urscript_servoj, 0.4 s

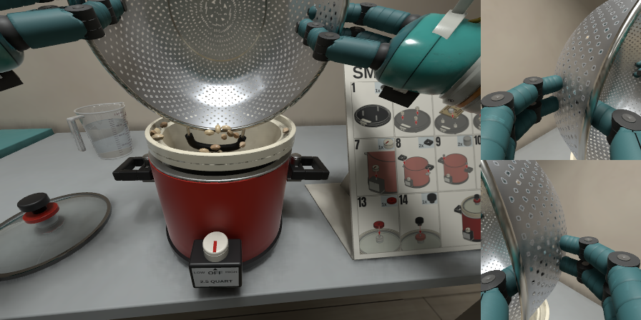R joints 17 48 -20 130 -11 -5 133, 464 -113 304, 70 66 27, 60 -75 28, 1, tips 0 -13 144, 12 6 145, -12 4 145. L joints 14 42 -14 132 -139 9 -101, 455 118 320, 70 -65 29, -60 -76 -26, 0, tips 0 10 145, 12 -6 145, -12 -7 145. Torso joints 474. Base. Head -4 29. Camera 199 -6 272, 87 -6 -48, -7 -100 0
servoj([0.2980, 0.8302, -0.3475, 2.2605, -0.1975, -0.0798, 2.3152]) # right
rq_move(254) # right
set_thumb([0.000, -0.013, 0.144]) # right
set_index([0.012, 0.006, 0.145]) # right
set_middle([-0.012, 0.004, 0.145]) # right
servoj([0.2465, 0.7294, -0.2385, 2.3106, -2.4213, 0.1492, -1.7564]) # left
rq_move(255) # left
set_thumb([0.000, 0.010, 0.145]) # left
set_index([0.012, -0.006, 0.145]) # left
set_middle([-0.012, -0.007, 0.145]) # left
set_torso([0.474])
set_base([0.000, 0.000, 0.0000])
set_head([-0.0689, 0.5046])

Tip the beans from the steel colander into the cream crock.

servoj([0.2560, 0.8035, -0.3270, 2.2390, -0.2374, 0.0372, 2.2723]) # right
rq_move(255) # right
set_thumb([0.000, 0.014, 0.129]) # right
set_index([0.012, -0.015, 0.135]) # right
set_middle([-0.012, -0.015, 0.134]) # right
servoj([0.2348, 0.7969, -0.2968, 2.2880, -2.4715, -0.0174, -1.7541]) # left
set_thumb([0.000, -0.017, 0.128]) # left
set_index([0.012, 0.012, 0.136]) # left
set_middle([-0.012, 0.012, 0.134]) # left
